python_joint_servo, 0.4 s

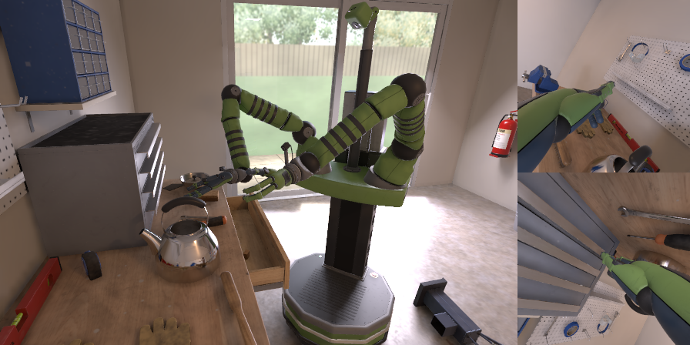R joints 43 43 20 130 -26 -89 153, 640 -411 216, 67 -12 73, 73 -7 -68, 32, tips 63 122 85, 27 162 112, 4 174 119. L joints -15 49 14 101 19 -48 28, 772 -124 234, 56 -75 -36, -83 -53 -18, 0, tips 74 -112 91, 22 -80 122, 5 -83 129. Torso joints 509. Camera 1409 325 584, -80 -49 -35, -53 85 1
right.servo_j([0.754, 0.746, 0.352, 2.271, -0.457, -1.545, 2.677])
right.gripper.move(0.032)
right.move_thumb(0.063, 0.122, 0.085)
right.move_index(0.027, 0.162, 0.112)
right.move_middle(0.004, 0.174, 0.119)
left.servo_j([-0.263, 0.856, 0.240, 1.764, 0.337, -0.838, 0.492])
left.gripper.move(0.000)
left.move_thumb(0.074, -0.112, 0.091)
left.move_index(0.022, -0.080, 0.122)
left.move_middle(0.005, -0.083, 0.129)
torso.move(0.509)

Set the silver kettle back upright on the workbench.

finish()
